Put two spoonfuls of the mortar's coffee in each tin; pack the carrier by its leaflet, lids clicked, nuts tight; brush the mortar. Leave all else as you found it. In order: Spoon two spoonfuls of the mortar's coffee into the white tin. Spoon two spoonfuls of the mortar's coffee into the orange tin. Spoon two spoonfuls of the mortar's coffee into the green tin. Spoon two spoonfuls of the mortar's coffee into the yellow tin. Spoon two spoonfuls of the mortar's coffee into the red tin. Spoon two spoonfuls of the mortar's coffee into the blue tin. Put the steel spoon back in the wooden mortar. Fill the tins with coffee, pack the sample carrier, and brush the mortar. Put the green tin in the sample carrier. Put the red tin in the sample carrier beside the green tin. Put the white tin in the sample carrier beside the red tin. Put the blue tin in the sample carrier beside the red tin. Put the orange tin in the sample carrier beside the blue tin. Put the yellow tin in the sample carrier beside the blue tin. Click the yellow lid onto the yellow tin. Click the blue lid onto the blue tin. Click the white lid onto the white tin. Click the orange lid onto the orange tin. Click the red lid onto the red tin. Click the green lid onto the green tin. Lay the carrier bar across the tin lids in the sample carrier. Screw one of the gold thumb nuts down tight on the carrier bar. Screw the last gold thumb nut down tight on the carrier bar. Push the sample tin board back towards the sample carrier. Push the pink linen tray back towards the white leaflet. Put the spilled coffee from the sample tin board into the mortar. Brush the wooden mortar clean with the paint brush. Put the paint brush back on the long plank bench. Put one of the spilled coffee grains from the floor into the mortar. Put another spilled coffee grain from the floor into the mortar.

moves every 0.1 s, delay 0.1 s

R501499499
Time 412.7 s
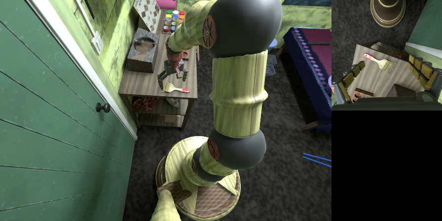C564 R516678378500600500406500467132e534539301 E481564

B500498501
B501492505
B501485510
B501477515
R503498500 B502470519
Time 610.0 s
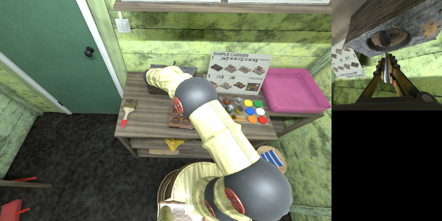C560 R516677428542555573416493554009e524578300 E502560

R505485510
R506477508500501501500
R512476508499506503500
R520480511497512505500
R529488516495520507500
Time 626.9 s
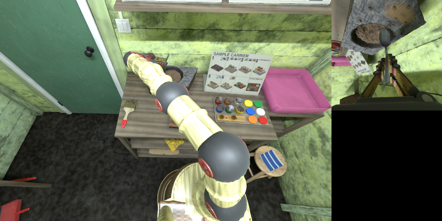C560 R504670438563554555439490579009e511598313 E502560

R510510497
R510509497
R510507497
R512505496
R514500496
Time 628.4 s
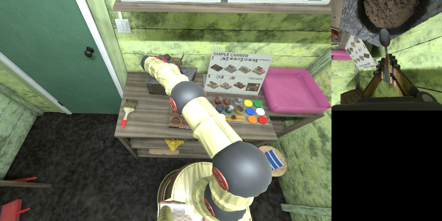C560 R529668437567546558438493578009e522593309 E502560

R492509496501500499500
R493506495
R496506496500500502500
R504507499496500510500
R512508503493500519500
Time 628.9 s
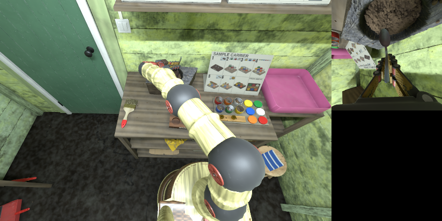C560 R526675436568545557438494578009e521596310 E502560

R517507505491500525500
R517508505490499527500
R516510504490499527500
R514512504491500527500
R511514504491500526500
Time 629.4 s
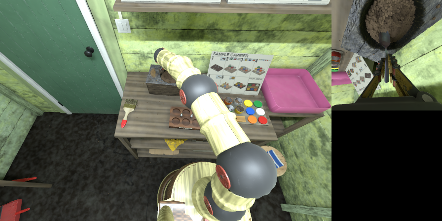C560 R533682439539579547444480580009e534585312 E502560

R508512502492500523500
R501506499495500515500
R493500496
R489498493
R490499493500500501500
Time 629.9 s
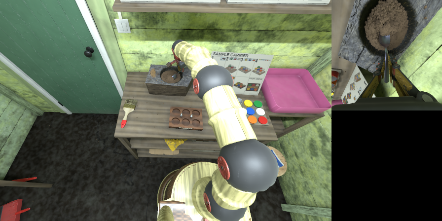C560 R534686439515591539451473583009e539583315 E502560

R496502497496500510500
R504504501493500519500
R510502504492500524500
R512498504492500524500
R512495503492502525500
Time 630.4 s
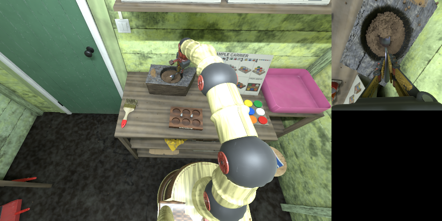C560 R534688439491595530459469586009e548584320 E502560

R510495500492505527500
R508494497493507528500
R506491494493507528500
R504488491493506529500
R502486489494505528500
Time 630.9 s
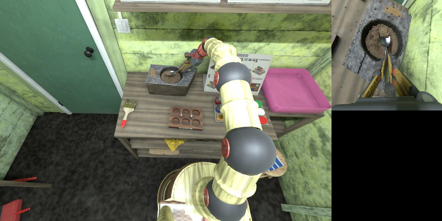C560 R537686438448583520484468593009e562591325 E502560

R502487486496504523500
R503488484497504516500
R502492488498502508500
hold
hold
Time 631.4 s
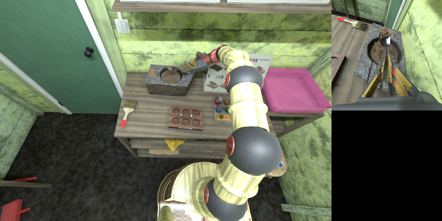C560 R537681432427566520500471596009e568592324 E502560

hold
hold
hold
R501497497
hold
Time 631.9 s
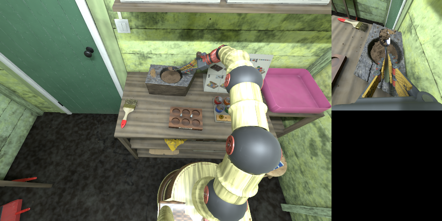C560 R537681432427566519500471596009e568592324 E502560

hold
hold
R503498487501500496500
R506497475502500492500
R507494473502500492500
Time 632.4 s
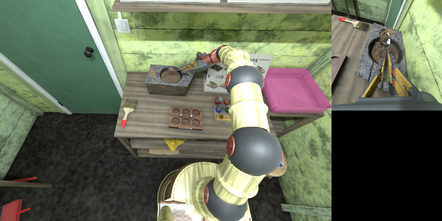C560 R538682429429567520499471596009e568590321 E502560

R505495479500500493500
R503498490
R501500498500499499500
hold
R501498499500500500500
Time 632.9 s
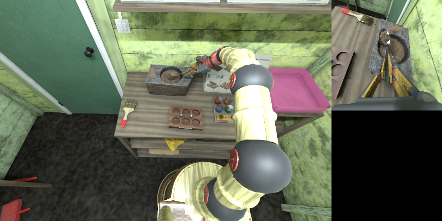C560 R540681422436574521496469595009e566582315 E502560

hold
hold
hold
R505498498500500499500
R511497496500500497500
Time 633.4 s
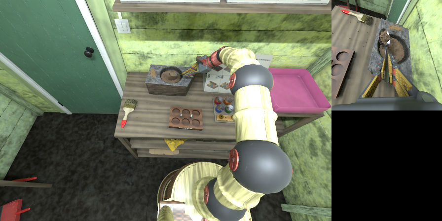C560 R540681422436574521496470595009e566582315 E502560

R517496493501500496500
R520496491501500495500
R519498492501500496500
R514498495501500497500
R507499497
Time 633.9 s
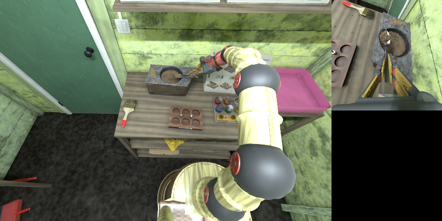C560 R549680419441578522494468595009e568579311 E502560

hold
hold
hold
hold
hold
hold
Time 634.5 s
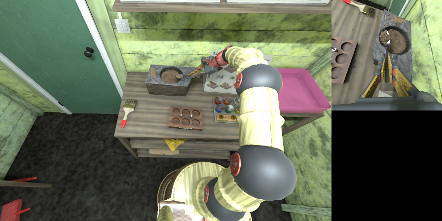C560 R550680419442578522493468595009e568578311 E502560

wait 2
R496499506500500498500
R491499513500500496500
R487499521501500495500
R485499525502500494500
R484500526502500494500
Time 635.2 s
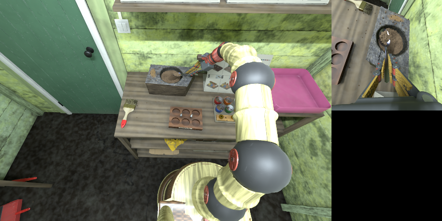C560 R545681427448582522491469594009e564581316 E502560

R485499525502501493500
R489499519502503490500
R493499510502505486500
R498499502502508482500
R501499497502510479500
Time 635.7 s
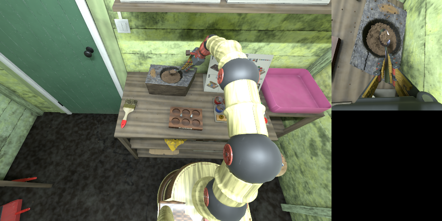C560 R540682436469591527490469595009e556579318 E502560

R501499496502509478500
R500501497502507477500
R497503497501504476500
R493504498501501476500
R488501498501500477500
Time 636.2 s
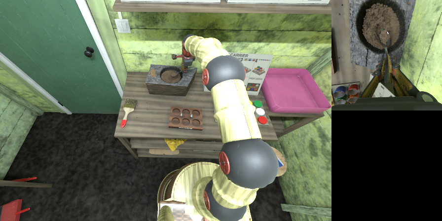C560 R539684436512594531487471595009e542577317 E502560

R485498498500500479500
R486497498500500484500
R489501498500500491500
R494504498501500502500
R498507498501500511500
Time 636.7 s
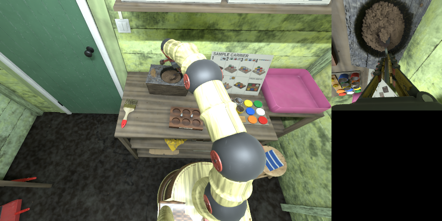C560 R532685435532589531481474595009e534581319 E502560

R503507498500500517500
R506506498500500521500
R509502499500500522500
R511497499500499522500
R511495500499498523500
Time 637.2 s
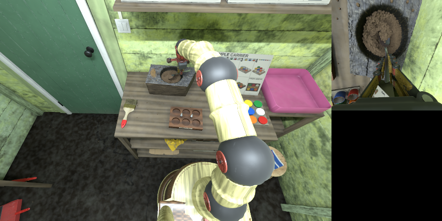C560 R534688435499595531491469595009e544578318 E502560

R511495500499497524500
R509495502499495524500
R508495503499494524500
R505493501499494524500
R502490498499494525500
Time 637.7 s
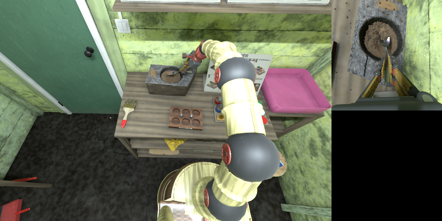C560 R538687436457586527496469595009e559583322 E502560

R500487496498495525500
R500487494498495523500
R502488490498496518500
R503491485499497511500
R505493478501499501500
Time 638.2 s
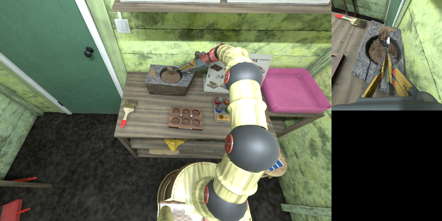C560 R538682432428567519499471596009e568589324 E502560

R506494473502500494500
R505494475501500492500
R504497481500499493500
R503499491
Re499508500
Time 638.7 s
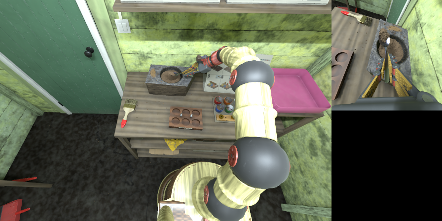C560 R540681423435573521496469595009e567580317 E502560

hold
hold
hold
hold
R500498498
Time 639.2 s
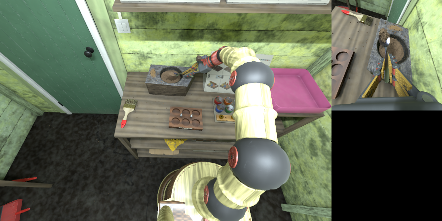C560 R540681422435573521496470595009e566581316 E502560

R500498498
hold
hold
R505497497501500499500
R511497496503500498500
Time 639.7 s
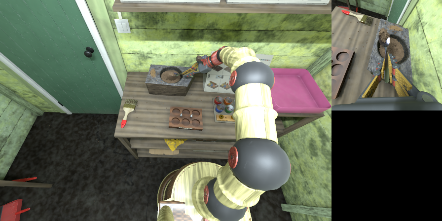C560 R541681422436574521496469595009e567580315 E502560

R518497494505500497500
R521497493506500496500
R519497494505500496500
R513498495503500497500
R507498498
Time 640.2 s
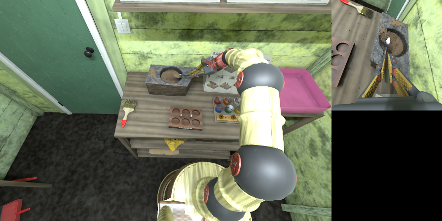C560 R550680419440575527494461592009e568577311 E502560

hold
hold
hold
R506499496
R515501494501500499500
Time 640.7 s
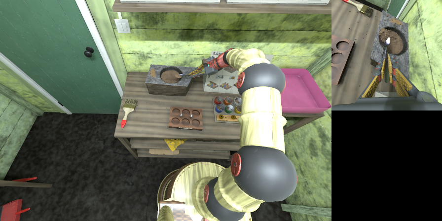C560 R551680419441576527493461592009e569577310 E502560

R529503490501500498500
R541505487501500497500
R553506483501501497500
R559508481500501496500
R561510481500501496500
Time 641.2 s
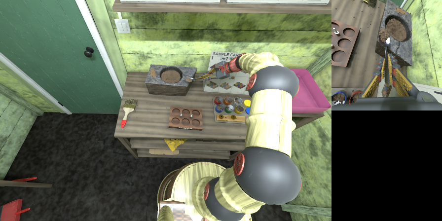C560 R575684412445578529492460591009e578577307 E502560

R560512481500501496500
R560514482501501495500
R559516482501501495500
R558518481501501495500
R557521481500501495500
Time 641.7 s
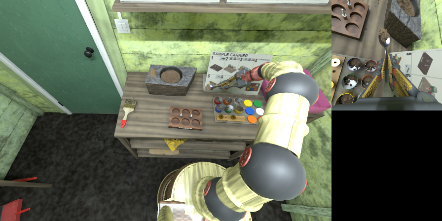C560 R604692403450581531491459591009e589580305 E502560

R556522482500501495500
R555523483501501496500
R550521484501501496500
R542518486501501496500
R529511491
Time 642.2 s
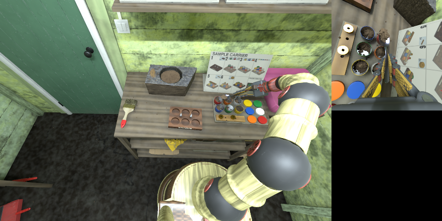C560 R635705393456584533490459591009e605591304 E502560

R516506494500500498500
R506501497
R501499498
R499498499
Re497513498
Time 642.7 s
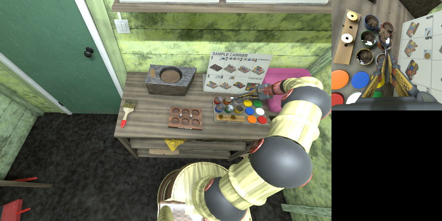C560 R640707392458585533489459591009e608592304 E502560

Re497513498
hold
hold
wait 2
R498499499
R498499500
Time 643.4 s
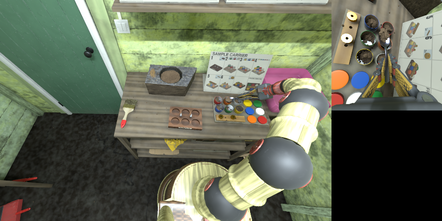C560 R640707392458585533489459591009e607594303 E502560

hold
hold
hold
R501498492501500498500
R504498486501500496500
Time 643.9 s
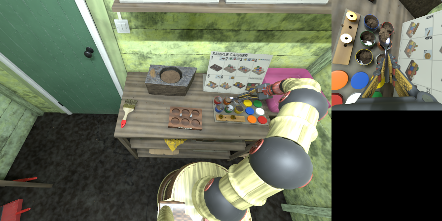C560 R640708392458585533489459591009e607594302 E502560

R506497480501500495500
R507497477501500494500
R505497479501500491500
R502497484501500488500
R497495491502500485500
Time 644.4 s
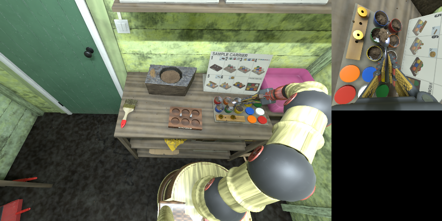C560 R643708382470588536484458589009e601586294 E502560

R493494496503500483500
R491492498503500482500
R491491498502500482500
R490489498502500482500
R490488498503500483500
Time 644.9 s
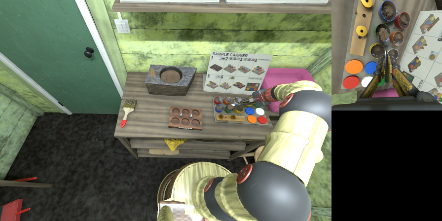C560 R641704380499592540470461587008e587576287 E502560

R489488497503500483500
R489489496502500483500e478489492
R491490497502500486500e483492495
R492492498502500490500
R493493499502500492500
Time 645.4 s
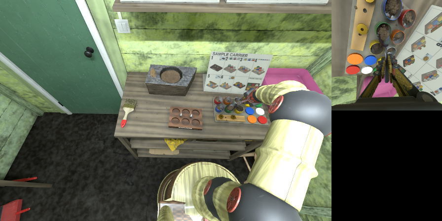C560 R636700380526586545460468586008e576570283 E502560

R493495499501500492500
R493493498501500491500
R492491496502500490500
R492491496502501489500e482522480
R493492498502501490500e489505493
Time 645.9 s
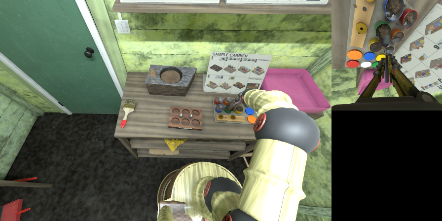C560 R632698379538580547455472585008e567578273 E502560

R494493500502500491500
R494493499502500491500
R493491497502500490500
R492487497502500490500
R492488498502500491500
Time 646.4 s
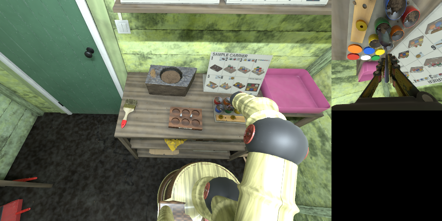C560 R629694378552570549451478584008e563578270 E502560

R494490499502500492500
R497494499501500495500
R499497499
hold
hold
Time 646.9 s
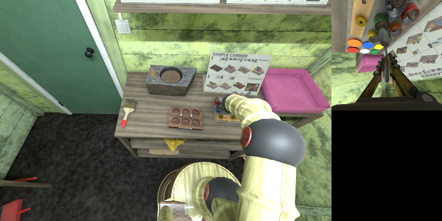C560 R626690379560562551448482583008e561577269 E502560

hold
hold
hold
R501499499
hold
hold
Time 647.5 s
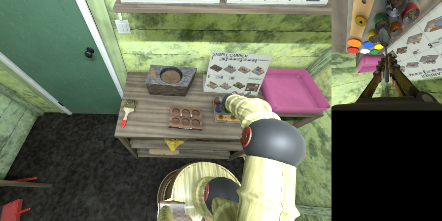C560 R627691379560562551448482584008e561577269 E502560

R500498498
hold
R500493498
R500485498502500500500
R496480499501497498500
R488479501497491495500
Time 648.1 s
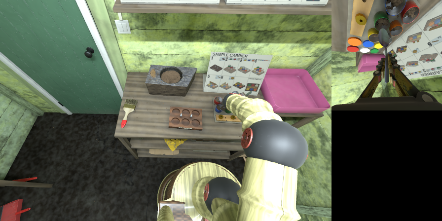C560 R626688378560562551448481583008e560576267 E502560

R479484507491484490500
R471492512486478486500
R467499515483474484500
R466499516482473484500
R466499516482473484500
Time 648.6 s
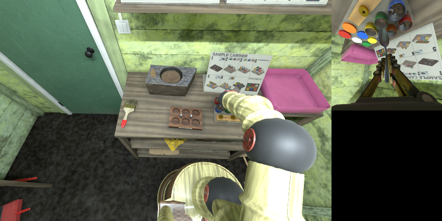C560 R612682384553561559420513558008e558568268 E502560

R466499515482473484500
R466500515482473484500
R466499515482473484500
R467499515483474484500
R468499514484475485500
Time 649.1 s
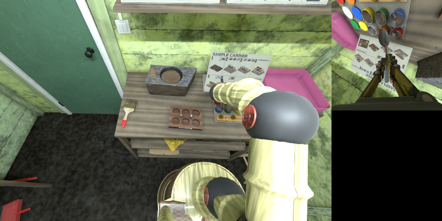C560 R593682393542568560414551503008e556559280 E502560

R469500513484475486500
R471499513484476486500
R472499513485477486500
R472500512485478487500
R474500511486479488500
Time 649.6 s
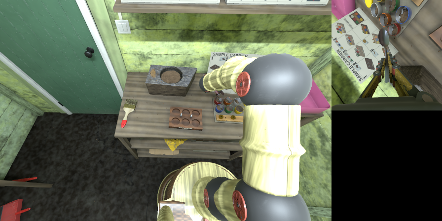C560 R577683401535575556441564451008e552551294 E502560

R475499511487480488500
R476499510488481488500
R478499509488481489500
R479499509488482490500
R480499509489483490500
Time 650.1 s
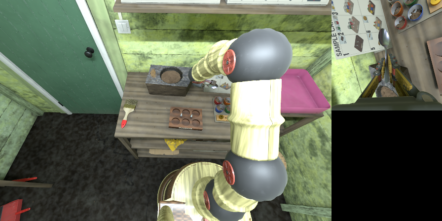C560 R564683407533581549479557420008e546549303 E502560

R482499508490484490500
R482499507491485491500
R483498507491486492500
R483498507491486492500
R484499507491486492500
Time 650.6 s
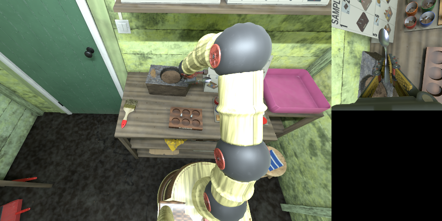C560 R553683411534584543512541410008e541551309 E502560

R484499507491486491500
R484499507491486491500
R484499507491486492500
R483498507492486492500
R484498507491486492500
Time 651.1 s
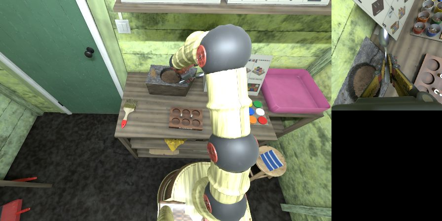C560 R544684416538585537541520411008e535555313 E502560

R484499507491486492500
R484499507491486492500
R484499507492486491500
R483498507492487491500
R484498507491487492500
